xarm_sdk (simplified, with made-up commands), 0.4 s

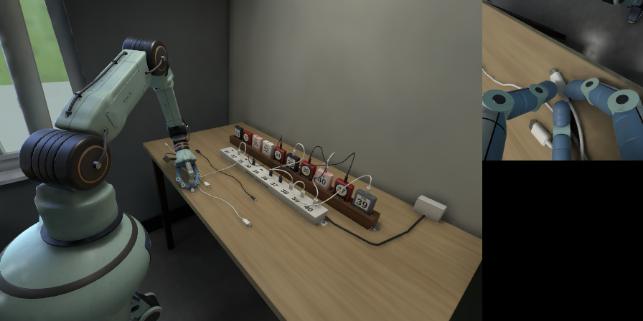R 330 175 16, -12 -70 -71, 12 70 -71, 12, tips 0 -15 147, 12 5 146, -12 6 146. Base. Camera 25 -559 556, 53 70 -48, 81 -59 3
arm.set_servo_cartesian([330.3, 175.2, 16.0, -135.0, 0.1, 170.2])
arm.set_gripper_position(69)
arm.move_thumb(0.0, -14.8, 146.8)
arm.move_index(12.4, 5.3, 146.1)
arm.move_middle(-11.9, 5.7, 145.8)
base.move(0.0, 0.0, 0.0)

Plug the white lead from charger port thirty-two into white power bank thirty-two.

arm.set_servo_cartesian([334.1, 176.0, 16.8, -135.0, 0.2, 155.8])
arm.set_gripper_position(112)
arm.move_thumb(0.0, -14.3, 146.4)
arm.move_index(14.4, 11.2, 148.0)
arm.move_middle(-14.8, 11.6, 147.8)
